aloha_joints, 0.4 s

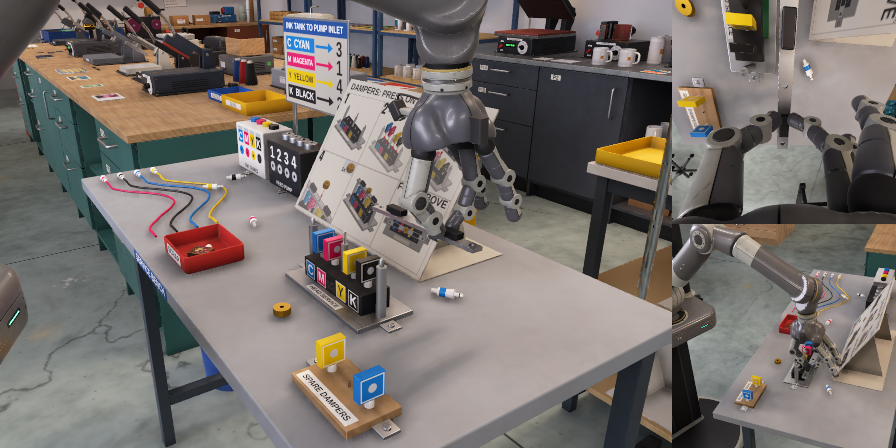R joints -18 37 -8 73 -16 80 -38, 704 147 1037, 5 3 -100, 91 42 6, 6, tips 0 -15 175, 30 96 175, 0 14 177, -30 98 175. Torso joints 734. Camera 463 -561 1332, 12 92 -37, 99 -14 -2
[-0.307, 0.639, -0.143, 1.277, -0.286, 1.393, -0.671, 0.04, 0.000, -0.015, 0.175, 0.030, 0.096, 0.175, 0.000, 0.014, 0.177, -0.030, 0.098, 0.175, 0.734]

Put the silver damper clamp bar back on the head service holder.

[-0.400, 0.497, -0.125, 1.495, -0.265, 1.305, -0.545, 0.00, 0.000, 0.020, 0.154, 0.030, 0.095, 0.176, 0.000, -0.040, 0.137, -0.030, 0.096, 0.176, 0.734]
